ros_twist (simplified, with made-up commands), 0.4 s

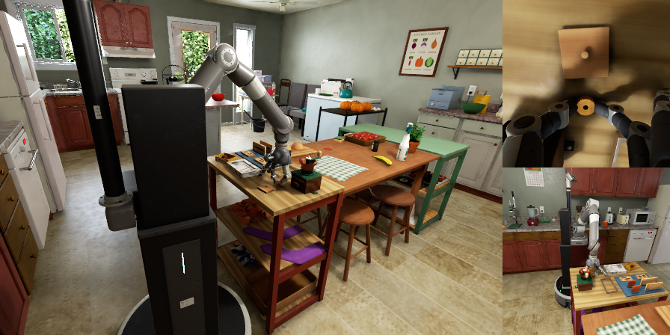R 169 -537 825, 0 0 -100, 99 17 0, 24, tips 0 -26 175, 30 112 167, 0 22 177, -30 117 164. Base. Camera -796 77 1362, 83 -40 -38, -42 -91 3

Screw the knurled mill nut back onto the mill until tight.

twist: {linear: {x: -0.006, y: -0.011, z: 0.121}, angular: {x: 0.00, y: 0.00, z: 0.08}}
gripper: {position: 0.009}
thumb: {thumb_x: 0.000, thumb_y: 0.003, thumb_z: 0.001}
index: {index_x: 0.000, index_y: -0.010, index_z: 0.009}
middle: {middle_x: 0.000, middle_y: -0.002, middle_z: 0.000}
ring: {ring_x: 0.000, ring_y: -0.024, ring_z: 0.015}
cmd_vel: {linear: {x: 0.000, y: 0.000}, angular: {z: 0.000}}
